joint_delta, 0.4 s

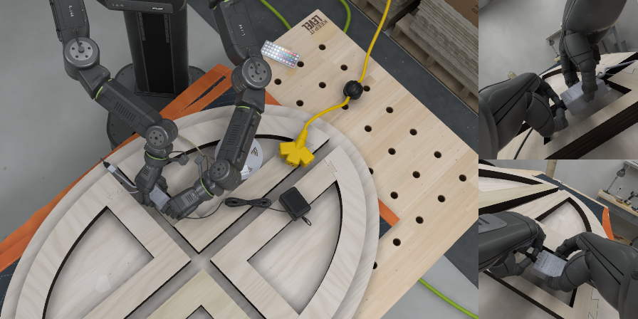R joints 86 -12 -99 45 -129 73 -66, 666 102 73, 22 25 -94, 77 -64 0, 35, tips 12 15 104, 20 62 105, 6 62 105, -9 36 47, -18 35 42. L joints 68 29 -68 48 125 -45 -55, 698 133 62, 13 -46 -88, -64 64 -43, 1, tips 13 -26 90, 16 -43 91, 6 -38 52, -8 -36 47, -18 -35 43. Torso joints 766. Camera 1196 257 1643, -39 4 -92, -5 100 6

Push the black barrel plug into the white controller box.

R500499500499500499499485t504524494i499488497m500489497r500500500l500500500 L489545464599463617639499t502491496i502510493r500500501l501500501
